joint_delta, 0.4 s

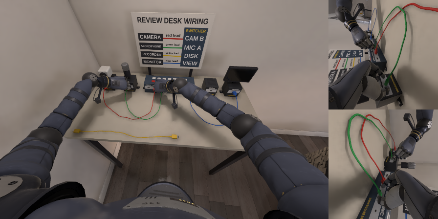R joints 60 8 -70 65 52 -35 -52, 688 90 909, 70 2 -71, -2 100 0, 13, tips 15 27 124, 15 67 125, 7 42 73, -10 40 65, -22 40 58. L joints 39 42 -28 71 88 -55 -107, 681 320 910, 69 3 -72, -4 100 0, 14, tips 15 -27 124, 15 -67 125, 6 -44 72, -10 -41 64, -21 -39 59. Torso joints 723. Camera 126 9 1428, 61 7 -79, 11 -99 0

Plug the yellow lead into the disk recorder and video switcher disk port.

R456534527670298380714501t500500500i500500500m500501501r500500501l500499501 L402598532681449558672499t500500500i499500500m500500501r500500501l500500501
